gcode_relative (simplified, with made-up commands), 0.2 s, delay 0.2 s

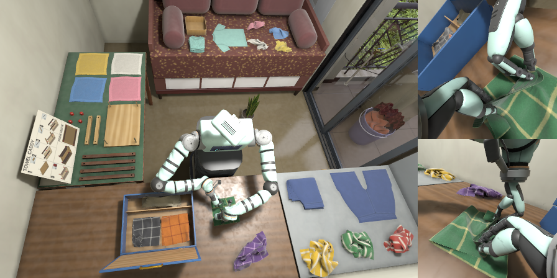R 417 -39 34, -2 50 -87, 100 3 0, 0, tips 12 33 105, 20 44 106, 2 40 106. L 512 -42 33, -2 38 -93, -3 93 38, 0, tips 12 -33 105, 18 -42 105, 3 -41 106. Base. Camera 718 -289 1580, -44 13 -89, 10 99 9

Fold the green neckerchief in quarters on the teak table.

T1 G91 G1 X0.3 Y-1.4 Z-0.3 A1.0 B0.0 C-0.1 S0.0
T2 G91 G1 X0.8 Y-3.0 Z-0.5 A2.5 B-0.1 C0.0 S0.0
